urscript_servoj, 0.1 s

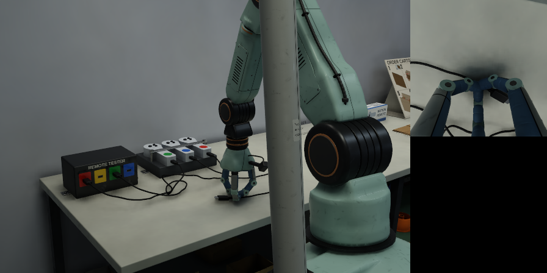R joints 8 23 126 -4 23 -74, 358 -65 3, -1 -4 -100, 34 94 -5, 0, tips 0 -1 133, 8 3 134, -8 4 134. Torso joints 258. Base. Camera -528 681 525, 78 -56 -29, -58 -82 1
servoj([0.1375, 0.4037, 2.2001, -0.0641, 0.3961, -1.2971])
rq_move(255)
set_thumb([0.000, -0.001, 0.133])
set_index([0.008, 0.003, 0.134])
set_middle([-0.008, 0.004, 0.134])
set_torso([0.258])
set_base([0.000, 0.000, 0.0000])

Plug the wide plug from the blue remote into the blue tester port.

servoj([0.1376, 0.3931, 2.2006, -0.0633, 0.4068, -1.2978])
rq_move(192)
set_thumb([0.000, 0.023, 0.108])
set_index([-0.024, -0.014, 0.094])
set_middle([0.024, -0.013, 0.094])
set_base([0.000, 0.000, 0.0002])
